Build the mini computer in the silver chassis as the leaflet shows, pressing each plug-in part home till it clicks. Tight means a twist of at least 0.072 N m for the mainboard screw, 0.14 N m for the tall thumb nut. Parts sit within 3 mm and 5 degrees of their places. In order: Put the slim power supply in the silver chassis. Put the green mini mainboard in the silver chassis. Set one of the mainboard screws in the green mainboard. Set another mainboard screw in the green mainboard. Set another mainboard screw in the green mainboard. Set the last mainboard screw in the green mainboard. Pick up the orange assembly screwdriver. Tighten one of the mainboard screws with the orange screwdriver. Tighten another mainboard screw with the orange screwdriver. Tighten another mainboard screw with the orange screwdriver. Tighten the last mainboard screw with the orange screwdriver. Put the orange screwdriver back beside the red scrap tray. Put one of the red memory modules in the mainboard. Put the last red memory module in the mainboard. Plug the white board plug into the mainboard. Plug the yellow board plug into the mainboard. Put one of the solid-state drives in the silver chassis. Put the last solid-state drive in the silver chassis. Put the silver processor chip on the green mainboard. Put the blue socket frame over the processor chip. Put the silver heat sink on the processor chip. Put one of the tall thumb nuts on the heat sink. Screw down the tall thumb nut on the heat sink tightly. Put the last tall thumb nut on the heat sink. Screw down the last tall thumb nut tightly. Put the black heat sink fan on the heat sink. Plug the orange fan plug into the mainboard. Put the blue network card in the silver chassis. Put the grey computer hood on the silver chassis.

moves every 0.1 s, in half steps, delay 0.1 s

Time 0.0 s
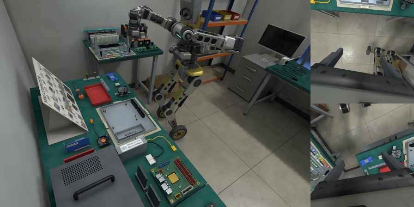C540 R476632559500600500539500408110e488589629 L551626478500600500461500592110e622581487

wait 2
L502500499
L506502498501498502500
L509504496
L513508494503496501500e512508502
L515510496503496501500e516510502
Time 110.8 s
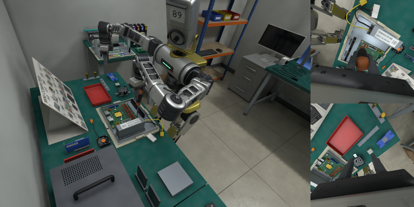C540 R440642508500600500496500600052e460609573 L498648434500600500442500419028e530603370

L501500502500396500500e504478500
L500500500500390500500
L500498500500388500500
L500500500500388500500
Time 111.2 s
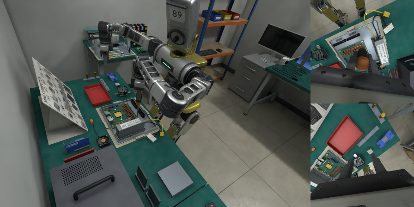C540 R440642508500600500496500600052e460609573 L498648434500600500515500401028e531599370

L498500501500388500500e506478499
L500500500500390500500
L499498498500390500500
L499500498500388500500e507478501
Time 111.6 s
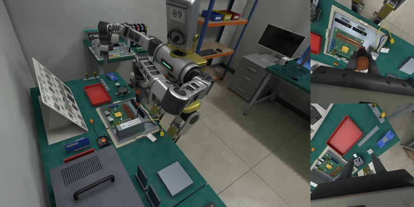C540 R440642508500600500496500600052e460609573 L498648434500600500583500445028e532595371

L500500500500388500500
L500500500500388500500
L500500500500390500500e507476506
L500498500500390500500
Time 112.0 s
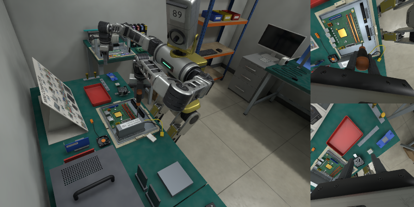C540 R440642508500600500496500600052e460609573 L498648434500600500597500525028e534590371

L500498500500388500500
L500500500500388500500e507474506
L500500500500388500500
L500498500500390500500
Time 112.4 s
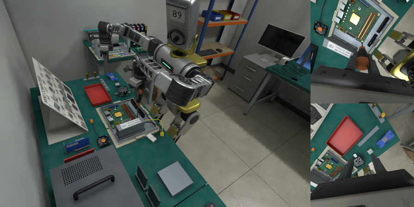C540 R440642508500600500496500600052e460609573 L498648434500600500546500589028e535585373

L500500500500390500500e508472509
L500500500500388500500
L500498500500390500500
L500498500501402502500
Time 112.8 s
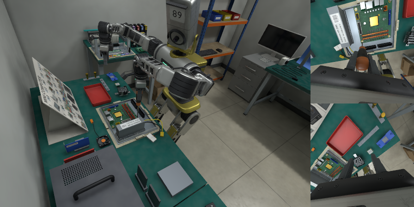C540 R440642508500600500496500600052e460609573 L498648434500600500466500594028e537579375

L500500500501418502500e510476509
L502502499500452500500
L500504500500482500500
L500508500
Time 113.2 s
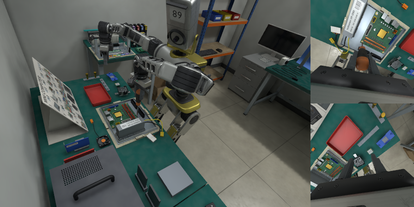C540 R440642508500600500496500600052e460609573 L498648434500600500426500567028e538576376

L500512500500506500500
L500508500500538500500
L500506500500572500500
L500506500502596499500e493526488
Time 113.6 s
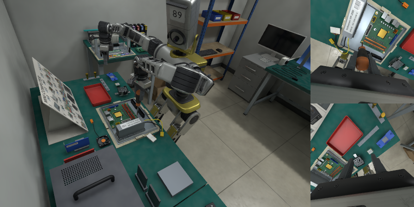C540 R440642508500600500496500600052e460609573 L498649434499600500439500579028e537579375

L500506500501608497500
L500506500500612500500
L500506500500614500500e493530490
L500506500500614500500
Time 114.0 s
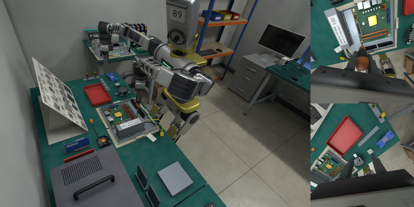C540 R440642508500600500496500600052e460609573 L498649434499600500513500599028e535584373

L500506500500612500500
L500506500500612500500e494526492
L500506500500614500500
L500506500500614500500
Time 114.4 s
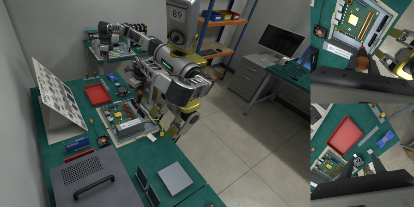C540 R440642508500600500496500600052e460609573 L498649434500600500582500557028e534589372

L500506500500614500500e496522495
L500506500500614500500
L500506500500612500500
L500506500500612500500e494524496
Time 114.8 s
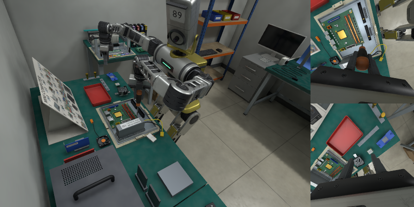C540 R440642508500600500496500600052e460609573 L498649435500600500597500477028e533594371

L502506499500614500500
L502506499500614500500
L500506500500614500500e497520497
L500506500500612500500
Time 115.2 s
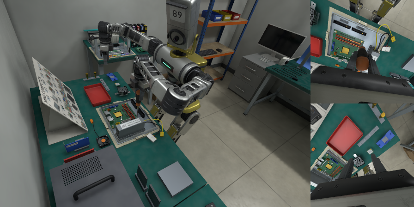C540 R440642508500600500496500600052e460609573 L498649434500600500549500413028e532598370

L500506500500612500500
L500506500502614499500e498520496
L499506498502612499500
L502506499502604499500
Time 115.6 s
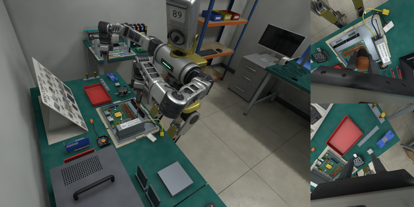C540 R440642508500600500496500600052e460609573 L498650434500600500468500405028e531602370

L502506499500590500500
L500506500500554500500
L500506500502520499500
hold
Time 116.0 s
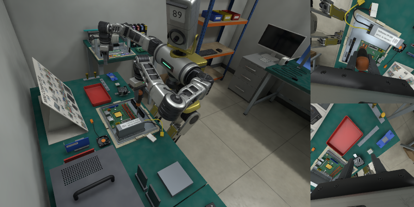C540 R440642508500600500496500600052e460609573 L498650434500600499425499433028e530604370

hold
L500498500502494499500
L500492500502486499500
L500490500502468499500e504482500
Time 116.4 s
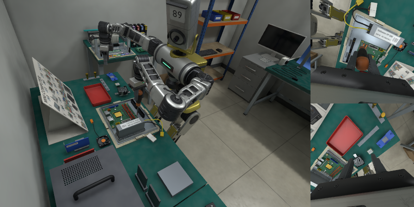C540 R440642508500600500496500600052e460609573 L498649434500600500427500431028e530604370

L500494500500448500500e502482504
L500498500500424500500
L500500500500406500500
L500500500500396500500e503480503
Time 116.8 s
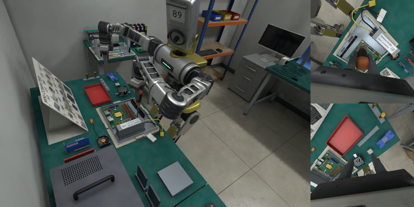C540 R440642508500600500496500600052e460609573 L498648434500600500465500406028e531601370

L500500500500394500500
L500500500500394500500
L500500500500394500500e503480503
L498498501500396500500
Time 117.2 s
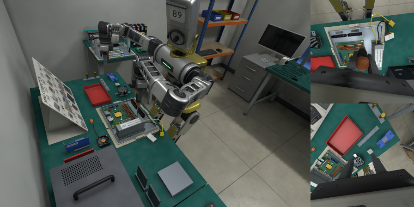C540 R440642508500600500496500600052e460609573 L498648434500600500542500409028e532596370

L498498501500396500500
L500500500500394500500e506478504
L500500500502394499500
L500500500502394499500
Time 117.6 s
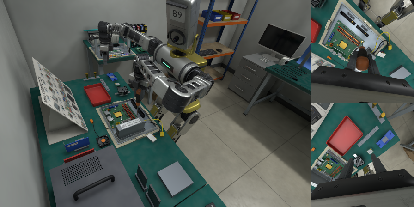C540 R440642508500600500496500600052e460609573 L498648434500600500594500466028e533592371

L500500500500394500500e506476504
L500500500499394498500
L500498500500398500500
L500498500500414500500e507478506
